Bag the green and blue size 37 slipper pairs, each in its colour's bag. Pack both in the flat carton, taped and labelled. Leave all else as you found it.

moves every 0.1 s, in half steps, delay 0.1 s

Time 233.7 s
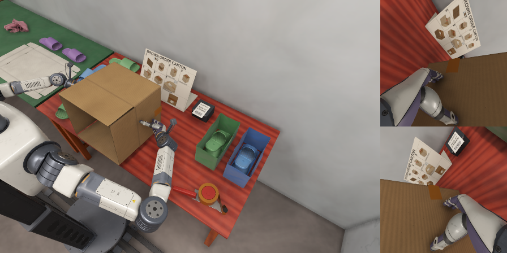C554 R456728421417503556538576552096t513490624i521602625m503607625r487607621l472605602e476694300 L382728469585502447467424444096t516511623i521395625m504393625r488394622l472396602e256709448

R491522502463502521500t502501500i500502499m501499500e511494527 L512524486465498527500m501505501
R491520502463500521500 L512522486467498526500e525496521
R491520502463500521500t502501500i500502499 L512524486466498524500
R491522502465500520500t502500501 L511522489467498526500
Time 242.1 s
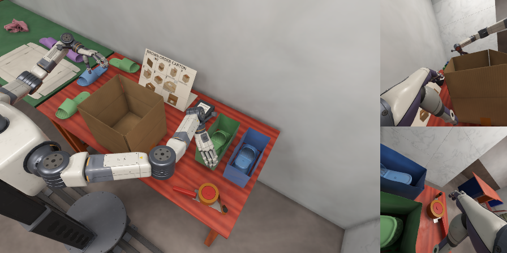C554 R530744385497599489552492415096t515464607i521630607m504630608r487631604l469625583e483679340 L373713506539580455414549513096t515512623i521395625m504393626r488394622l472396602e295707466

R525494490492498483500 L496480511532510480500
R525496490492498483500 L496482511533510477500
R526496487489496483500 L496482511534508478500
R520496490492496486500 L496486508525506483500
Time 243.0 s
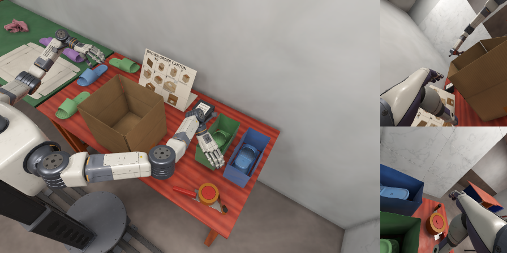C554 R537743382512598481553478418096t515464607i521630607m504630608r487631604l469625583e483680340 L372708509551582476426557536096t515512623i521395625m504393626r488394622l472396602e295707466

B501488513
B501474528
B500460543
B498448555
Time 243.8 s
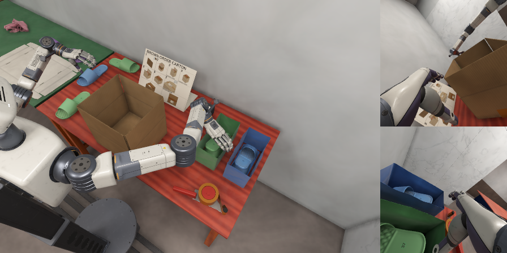C554 R549743409516598485570478432096t515464607i521630607m504630608r487631604l469625583e508680358 L360708495556582488420557517096t515512623i521395625m504393626r488394622l472396602e294707431

B486445561
B486454552
B488465540
B492479525
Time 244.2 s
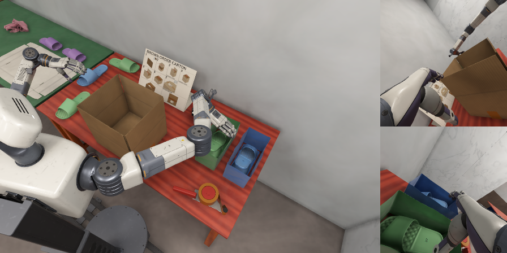C554 R552743426518598487580478445096t515464607i521630607m504630608r487631604l469625583e519680367 L352708478557582498418557504096t515512623i521395625m504393626r488394622l472396602e296707407

hold
hold
hold
hold
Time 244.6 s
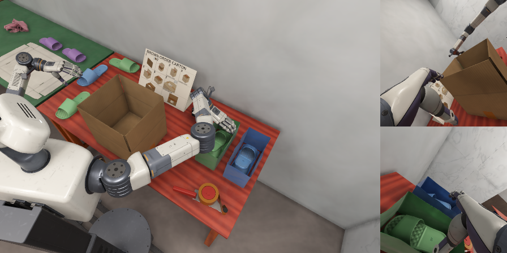C554 R552743429518598488582478447096t515464607i521630607m504630608r487631604l469625583e519680368 L349708476557582499418557501096t515512623i521395625m504393626r488394622l472396602e297707404

hold
hold
hold
hold
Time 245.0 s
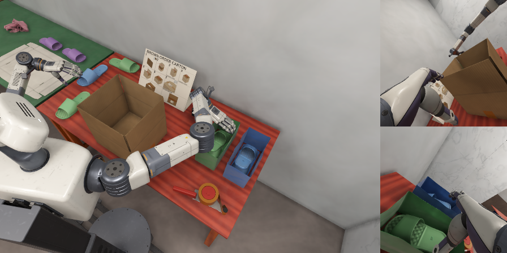C554 R552743428518598488582478447096t515464607i521630607m504630608r487631604l469625583e520680368 L350708476557582499418557502096t515512623i521395625m504393626r488394622l472396602e297707404

hold
R495500507
R489504511498498497500
R476534519493498488500
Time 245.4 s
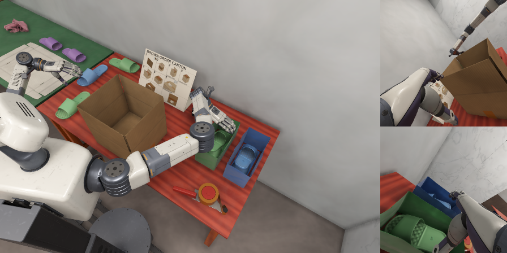C554 R551743430519597488582477447096t515464607i521630607m504630608r487631604l469625583e519680369 L349708476557582499418557502096t515512623i521395625m504393626r488394622l472396602e297707404

R469566522487500480500
R472586517488500481500
R489582509492500486500
R513564490
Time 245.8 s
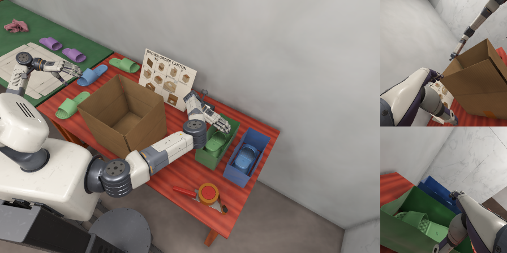C554 R547755433529594481579465450096t515464607i521630607m504630608r487631604l469625583e510689378 L349708476557582499418557501096t515512623i521395625m504393626r488394622l472396602e297707404

R533544477498500497500
R548520467
R549510469e520494477
R538510477507500509500
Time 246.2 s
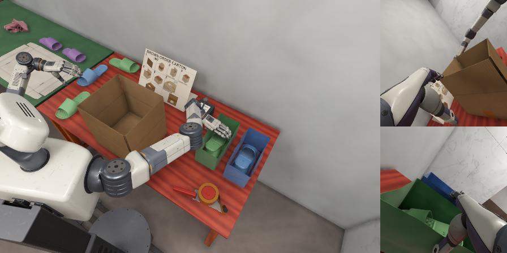C554 R553763428531593480578463450096t515464607i521630607m504630608r487631604l469625583e511692376 L349708476557582499418557502096t515512623i521395625m504393626r488394622l472396602e297707404

R521516488515500522500
R506522495519500531500
R497526500520500532500t500504504i500494505m500494505r500494505l502495506
R488530507520500532500t500512509i500488510m500488510r500488510l503490511
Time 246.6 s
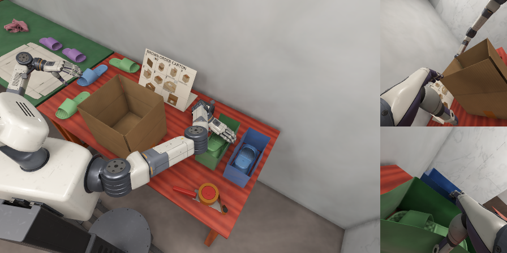C554 R557767426517598489583479447096t515464607i521630607m504630608r487631604l469625583e516691369 L349708476557582499418557501096t515512623i521395625m504393626r488394622l472396602e297707404

R481530512521500529500t500512509m500488509
R486520511513500520500t500510507i500488509m500488509r500489509l501491508
Rt500506504i500489507m500489507r500489508l500490508
R500500500501500502500t500504502i500494503m500495503r500495503l500496503
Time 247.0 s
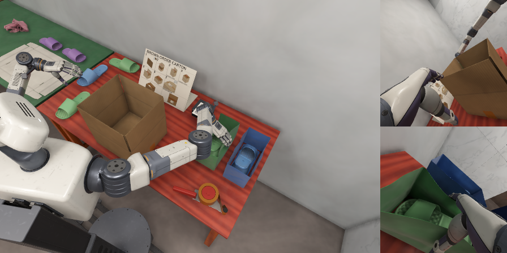C554 R553772428500600500584500446096t515477617i521614620m504614621r487616617l472612596e518692367 L349708476557582499418557501096t515512623i521395625m504393626r488394622l472396602e297707404

Rt500504502i500490505m500491504r500490505l500492506
Rt500504503i500489505m500488503r500486503l500490507
Rt500507504r500488503
Rt500508504i500490502m500490501r500488501l501492504
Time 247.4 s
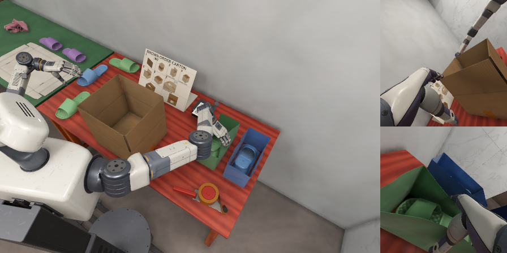C554 R553772428500600500584500446096t515482620i521604625m504603625r487603622l472603603e518691366 L349708476557582499418557501096t515512623i521395625m504393626r488394622l472396602e297707404

Rt500513504i500488500m500488500r500488500l501495503
Rt500512503m500488500r500489500l500493503
Rt500509501i501491499m500488500r500490500l500499501
Rt500511500i501496500m500495500r500496500l500496502
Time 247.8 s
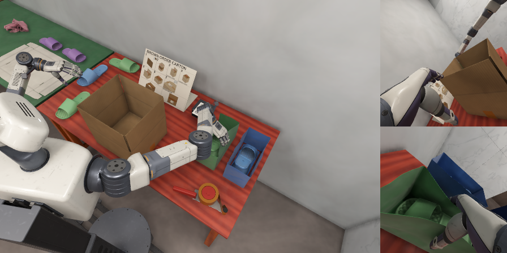C554 R553772428500600500584500446080t515495625i521591625m504590625r487589622l472595607e518691366 L349708476557582499418557501096t515512623i521395625m504393626r488394622l472396602e297707404

Rt500511500i500495500m500496500r500497500l500492502
Rt500508500i500499500m500499500r500497500l500490502
Rt501511501i500491500m500494500r500493500l500489501
Rt501524499i500483499m500490499r500492500l500492500
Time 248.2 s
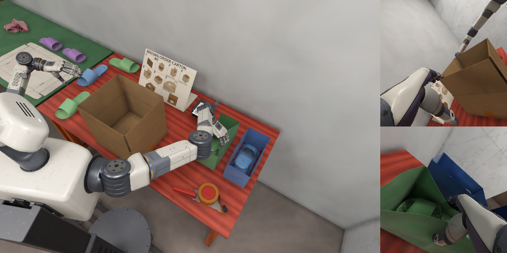C554 R553772428500600500584500446065t515506625i521587625m504585625r487585622l472586609e518691366 L349708476557582499418557501096t515512623i521395625m504393626r488394622l472396602e297707404

Rt502535494i499477497m500487497r500493500l500494500
Rt502532492i499479496m500487497r500492500l500493500
Rt502527490i499479495m500484497r500486500l500487500
Ri500484497m500485499r500486500l500486500
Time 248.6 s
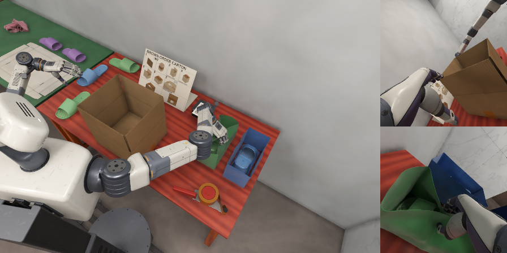C554 R553772428500600500584500446013t517539620i520564623m504570623r487575622l472577609e518691366 L349708476557582499418557501096t515512623i521395625m504393626r488394622l472396602e297707404

Rt501510496i500487497m500488499r500488500l500488500
Rt501509497i500489497m500491499r500491499l501491500
Rt501512495i500487496m501491498r500492499l501492500
Rt501513495i500486496m501492499r500493499l500494500
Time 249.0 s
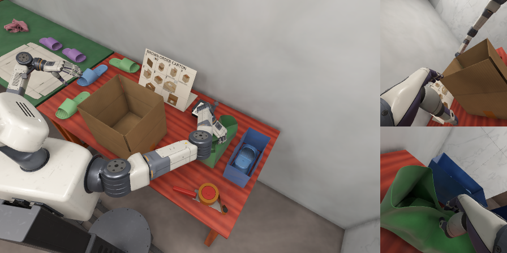C554 R553772428500600500584500446000t517544618i520557623m504558623r487560622l472562609e518691366 L349708476557582499418557501096t515512623i521395625m504393626r488394622l472396602e297707404

R500498500t501514494i499485495m501492498r500494500l500495500
R500484500t501516493i499484494m500491497r500495500l500496500
R500468500t501517492i499483494m500490497r500495500l500496500
R500452500t502518492i499482493r500495500l500496500
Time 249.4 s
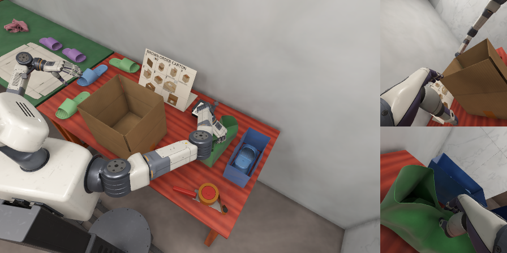C554 R553770428500600500584500446000t517544619i521556624m504554624r487554622l472555609e519690366 L349708476557582499418557501096t515512623i521395625m504393626r488394622l472396602e297707404

R500440500t501520491i498482493m500490497r500496500l500496500
R500422500t501521490i498481492m501490496r500496500l500496500e517460486
R498414501t502522490i500480492m501490496e516456485
R500438500t500523489i495480492m501491496
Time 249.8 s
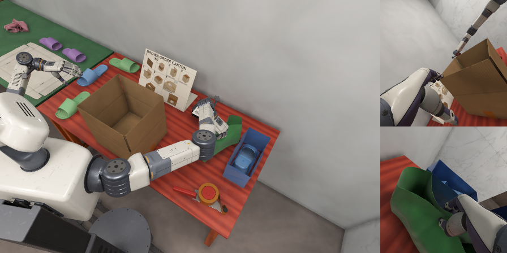C554 R553757428500600500584500446000t519543621i524555625m504550624r487549622l472550609e522683363 L349708476557582499418557501096t515512623i521395625m504393626r488394622l472396602e297707404

R500472500i498479491m500491496
Rt503524488i501477490m500490495
Ri501476490
hold
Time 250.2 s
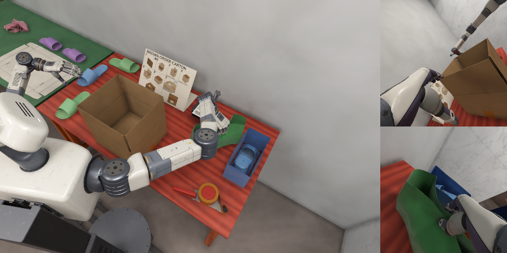C554 R553751428500600500584500446000t518543621i521555626m503548624r487547622l472549609e523682362 L349708476557582499418557501096t515512623i521395625m504393626r488394622l472396602e297707404

Rt501526487i498476490m503491496
Ri499475489
hold
hold
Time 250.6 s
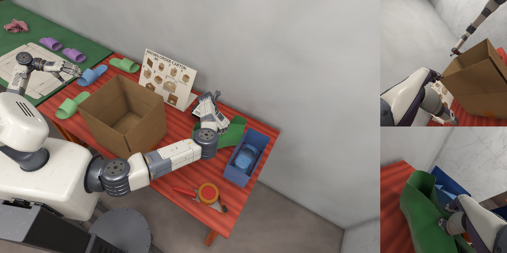C554 R553751428500600500584500446000t520542622i521555627m508548626r487547622l472549609e523682362 L349708476557582499418557501096t515512623i521395625m504393626r488394622l472396602e297707404

hold
hold
Rm497490494
Rt500527486
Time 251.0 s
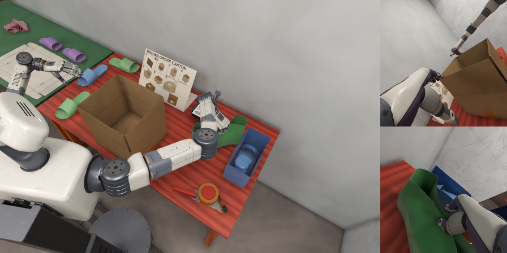C554 R553752428500600500584500446000t520542622i521555627m508548626r487547622l472549609e523682362 L349708476557582499418557501096t515512623i521395625m504393626r488394622l472396602e297707404

hold
hold
hold
hold
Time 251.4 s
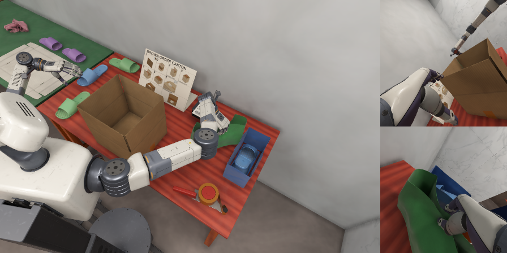C554 R553752428500600500584500446000t519542622i521555627m507548626r487547622l472549609e523682362 L349708476557582499418557501096t515512623i521395625m504393626r488394622l472396602e297707404

hold
hold
hold
hold
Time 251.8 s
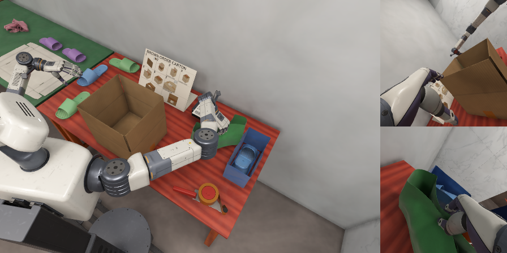C554 R553752428500600500584500446000t519542622i521555627m507548626r487547622l472549609e523682362 L349708476557582499418557501096t515512623i521395625m504393626r488394622l472396602e297707404

hold
R486486514505488491500
R472474530511476481500
R461464538514470476500
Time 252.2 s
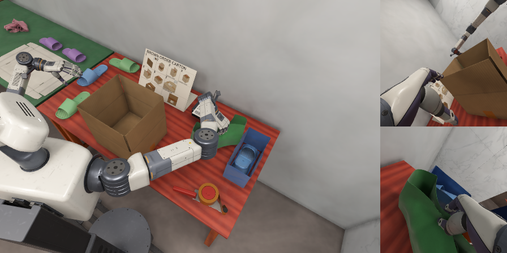C554 R552750430504600502587498450000t519542622i521555627m507548626r487547622l472549609e523681361 L350708476557582499418557501096t515512623i521395625m504393626r488394622l472396602e297707404

R460464537511470476500
R459464535510470474500
R459466535510470474500
R457466536510468474500
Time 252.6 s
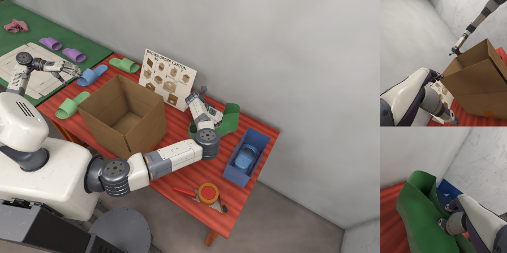C554 R545743438519597512594485469000t519542622i521555627m507548626r487547622l472549609e524679360 L349708476557582499418557501096t515512623i521395625m504393626r488394622l472396602e297707404

R456464538509468475500
R454462539507468477500e496488511
R454460542510468477500e496486511
R453458544510468477500e494488512
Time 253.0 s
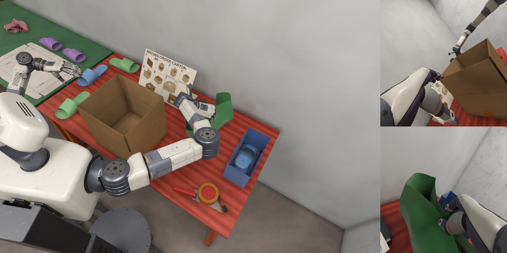C554 R537736446532592523595470488000t519542622i521555627m507548626r487547622l472549609e523677362 L349708476557582499418557501096t515512623i521395625m504393626r488394622l472396602e297707404

R452456546511466479500e494488512
R452452548509466480500
R454450549511464481500m498490494
R454448552510464484500
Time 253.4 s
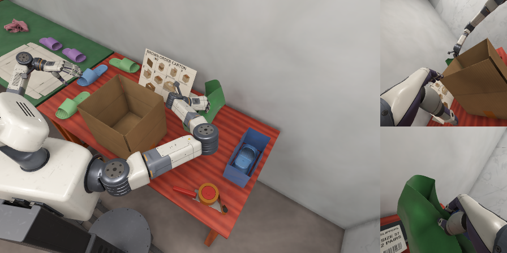C554 R528727455538585537590457507000t519542622i521555627m507548626r487547622l472549609e522675364 L349708476557582499418557501096t515512623i521395625m504393626r488394622l472396602e297707404

R453446553512464486500
R449442555513464487500
R451440554514462489500e500480503
R451438554514462489500e500480503
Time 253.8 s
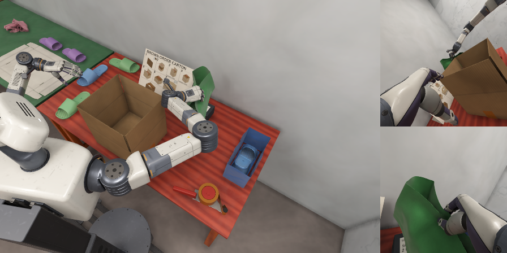C554 R518716467534578553581447525000t519542622i521555627m507548626r487547622l472549609e522672365 L349708476557582499418557501096t515512623i521395625m504393626r488394622l472396602e297707404

R453436553513462490500e500480500
R451434551514462492500e500484500
R452434548512462493500e498478501
R449432548512460493500
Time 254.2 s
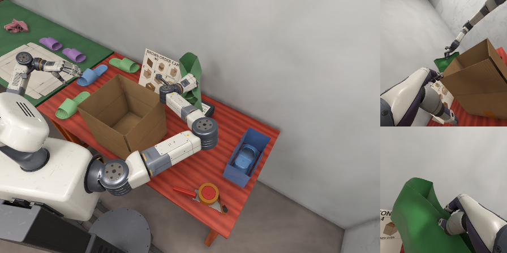C554 R508703478524571567569440540000t519542622i521555627m507548626r487547622l472549609e521668366 L349708476557582499418557501096t515512623i521395625m504393626r488394622l472396602e297707404

R448430544509460493500
R445426541509460493500
R443426535508460494500
R440424530505460493500e497470500
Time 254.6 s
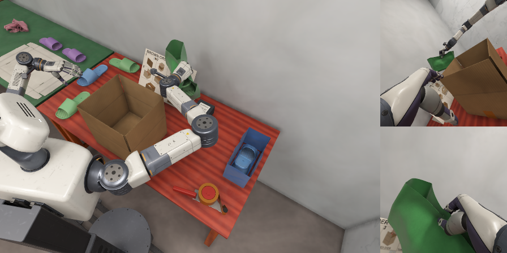C554 R496689487508566575553434552000t519542622i521555627m507548626r487547622l472549609e521665366 L349708476557582499418557501096t515512623i521395625m504393626r488394622l472396602e297707404

R436424522502460493500e496466501
R432424511498460491500e496456495
R428428499495460491500e493450495
R423430487490462490500e491436492
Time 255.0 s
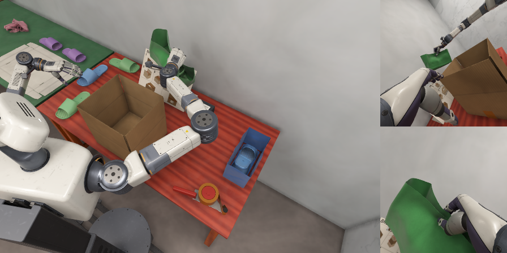C554 R483674491491566575534431564000t519542622i521555627m507548626r487547622l472549609e520656366 L349708476557582499418557501096t515512623i521395625m504393626r488394622l472396602e297707404

R422436475486464488500e485426491
R416444462480468488500e479410486
R415456450475472484500e471402482
R414466443471476482500e462400481
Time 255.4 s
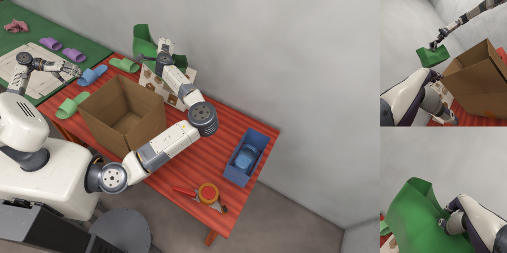C554 R465662483480576562509439578000t519542622i521555627m507548626r487547622l472549609e516640364 L349708476557582499418557501096t515512623i521395625m504393626r488394622l472396602e297707404

R412478437468480482500e458410485
R411490435466484483500e453420492
R407502434464488483500
R408512435462492481500
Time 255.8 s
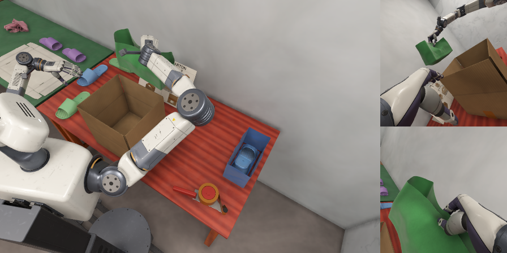C554 R450660472483588544495454589000t519542622i521555627m507548626r487547622l472549609e507624362 L349708476557582499418557501096t515512623i521395625m504393626r488394622l472396602e297707404

R405522438462496481500
R407530441462500481500e433456528
R409538442462504484500e425458531
R416542442462506487500e426466533
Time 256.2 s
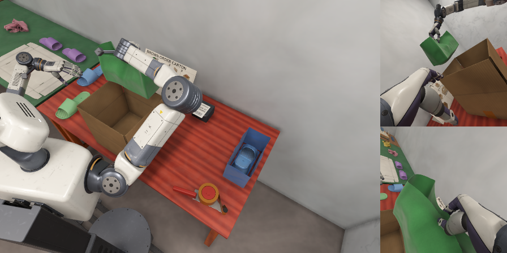C554 R429666457495598517489482598000t519542622i521555627m507548626r487547622l472549609e494615367 L349708476557582499418557501096t515512623i521395625m504393626r488394622l472396602e297707404

R427542446464508490500e435478531
R456528463476506496500
R483512485489504499500
R502500499
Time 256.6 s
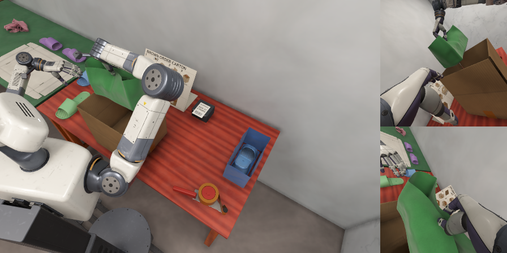C554 R419672449500600501492499600000t519542622i521555627m507548626r487547622l472549609e485612371 L349708476557582499418557501096t515512623i521395625m504393626r488394622l472396602e297707404

hold
hold
hold
hold
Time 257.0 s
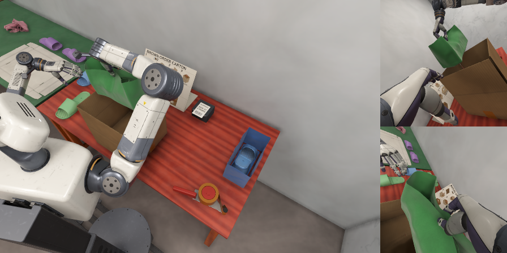C554 R420672449500600500493500600000t519542622i521555627m507548626r487547622l472549609e485612371 L350708476557582499418557501096t515512623i521395625m504393626r488394622l472396602e297707404

hold
hold
hold
hold
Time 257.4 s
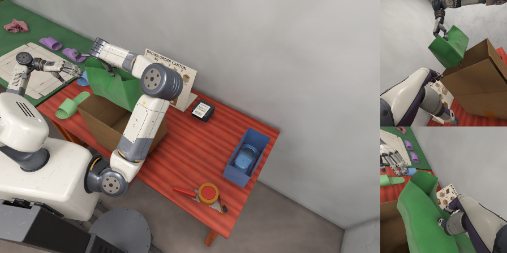C554 R420672449500600500493500600000t519542622i521555627m507548626r487547622l472549609e485612371 L349708476557582499418557501096t515512623i521395625m504393626r488394622l472396602e297707404

hold
hold
hold
hold
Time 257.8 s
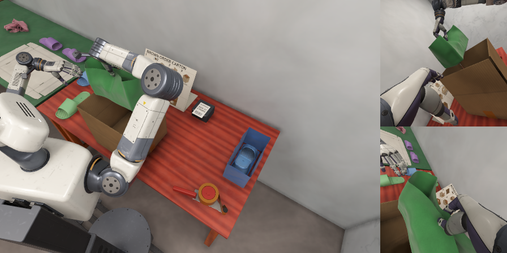C554 R420672449500600500493500600000t519542622i521555627m507548626r487547622l472549609e485612371 L349708476557582499418557501096t515512623i521395625m504393626r488394622l472396602e297707404

hold
hold
hold
R497532500500496500500
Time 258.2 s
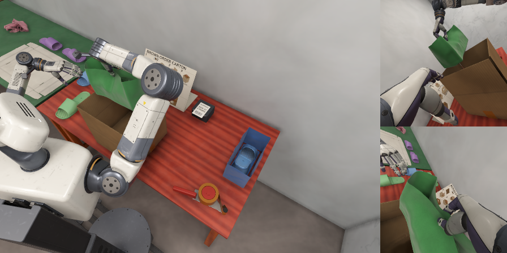C554 R420672449500600500493500600000t519542622i521555627m507548626r487547622l472549609e485612371 L349708476557582499418557501096t515512623i521395625m504393626r488394622l472396602e297707404

R494568499500494500500
R497600502e500524526
R502606506e495524529
R505612506
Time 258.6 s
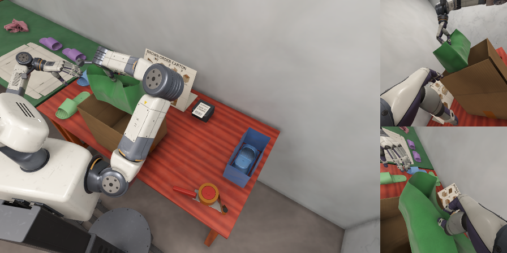C554 R419686449500600500490500600000t519542622i521555627m507548626r487547622l472549609e485616376 L349708476557582499418557501096t515512623i521395625m504393626r488394622l472396602e297707404

R504612505e508554545
R505610509e509564547
R508610514e514576547
R512610519e515582544
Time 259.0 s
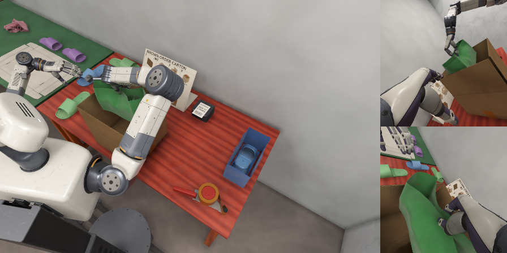C554 R420708451500600500490500600000t519542622i521555627m507548626r487547622l472549609e486628385 L349708476557582499418557501096t515512623i521395625m504393626r488394622l472396602e297707404

R513610520e515586542
R516608523e517592535
R516608523e512592531
R516608523e505586526
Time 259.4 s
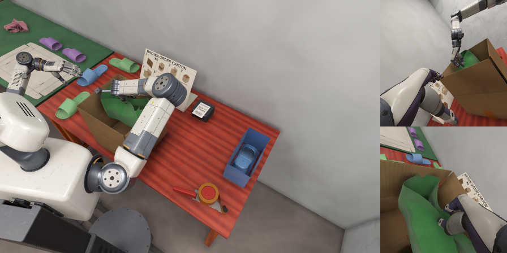C554 R423730455500600500490500599000t519542622i521555627m507548626r487547622l472549609e489646392 L349708476557582499418557501096t515512623i521395625m504393626r488394622l472396602e297707404

R516606523e496576524
R513594520e502580516
R512582519e506580511
R511572514e505570506
